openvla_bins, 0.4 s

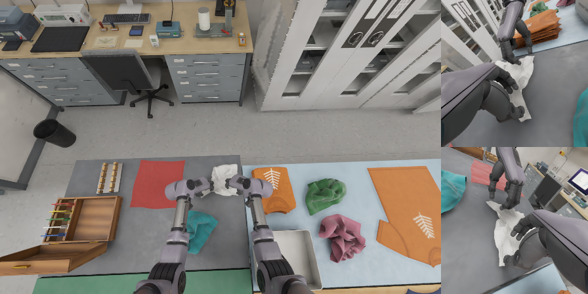R 69 230 922, -9 50 86, -81 -54 23, 44, tips 15 17 124, 23 76 125, 5 76 125, -11 40 66, -27 37 59. L -79 241 917, 10 50 86, -82 53 -21, 39, tips 15 -21 124, 23 -75 125, 5 -75 124, -11 -40 65, -27 -38 59. Base. Camera 1777, 0 -41 -91

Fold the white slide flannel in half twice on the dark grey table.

128 134 141 128 128 129 117 128 123 128 128 129 128 128 130 129 128 128 129 128 128 129 128 134 141 128 128 128 115 128 131 129 128 127 128 128 127 129 128 128 128 128 128 128 128 128 128
